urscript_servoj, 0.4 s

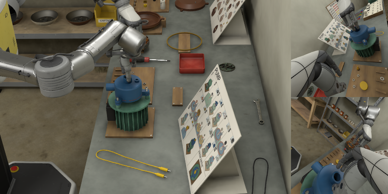R joints 85 52 -74 103 120 -58 -42, 591 -49 234, -2 0 -100, -22 98 1, 44, tips 14 21 134, 25 80 135, 6 81 135, -11 43 71. L joints 105 80 -118 128 71 -24 34, 583 233 224, 0 0 -100, -70 71 0, 10, tips 15 -32 134, 17 -69 136, 7 -47 80, -11 -43 71. Torso joints 722. Base. Camera 798 -1569 1246, -7 80 -59, 100 6 -4
servoj([1.4834, 0.9041, -1.2954, 1.7956, 2.0921, -1.0180, -0.7285]) # right
rq_move(148) # right
set_thumb([0.014, 0.021, 0.134]) # right
set_index([0.025, 0.080, 0.135]) # right
set_middle([0.006, 0.081, 0.135]) # right
set_ring([-0.011, 0.043, 0.071]) # right
servoj([1.8239, 1.3994, -2.0652, 2.2348, 1.2430, -0.4193, 0.5849]) # left
rq_move(230) # left
set_thumb([0.015, -0.032, 0.134]) # left
set_index([0.017, -0.069, 0.136]) # left
set_middle([0.007, -0.047, 0.080]) # left
set_ring([-0.011, -0.043, 0.071]) # left
set_torso([0.722])
set_base([0.000, 0.000, 0.0000])

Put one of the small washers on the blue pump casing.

rq_move(147) # right
rq_move(95) # left
set_thumb([0.008, 0.008, 0.134]) # left
set_index([0.016, -0.110, 0.135]) # left
set_base([0.000, 0.000, -0.0002])
